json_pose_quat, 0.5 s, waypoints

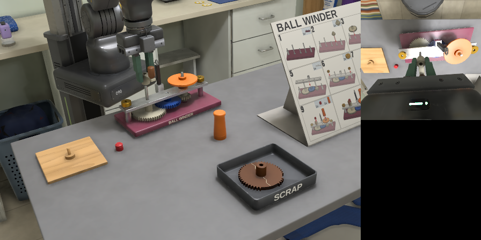R 453 -206 133, 0 0 -100, 30 96 0, 21. Camera 1176 -895 543, -58 65 -48, 77 63 -7
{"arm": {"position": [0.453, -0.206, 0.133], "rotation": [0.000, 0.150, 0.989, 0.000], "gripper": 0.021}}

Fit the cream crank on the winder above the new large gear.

{"arm": {"position": [0.451, -0.207, 0.127], "gripper": 0.000}}
